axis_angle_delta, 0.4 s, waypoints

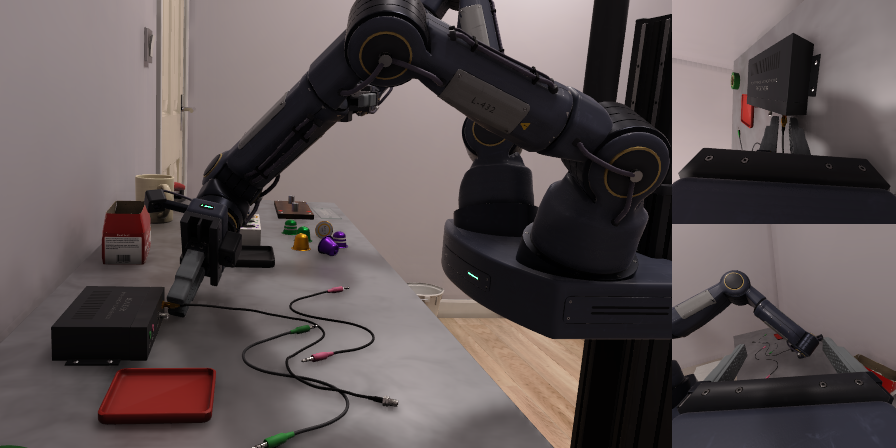R 397 -121 1074, 40 91 -7, 92 -40 1, 110. L 608 226 824, 26 79 -55, 0 -57 -82, 14. Camera 537 958 1058, -15 -97 -18, -99 14 6

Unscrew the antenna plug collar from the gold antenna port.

right position: 0.0 0.0 0.0; rotation: -0.48 -0.86 0.16 0.1
left position: 0.0 0.0 0.0; rotation: -0.85 0.43 -0.30 0.1; gripper: 0.0
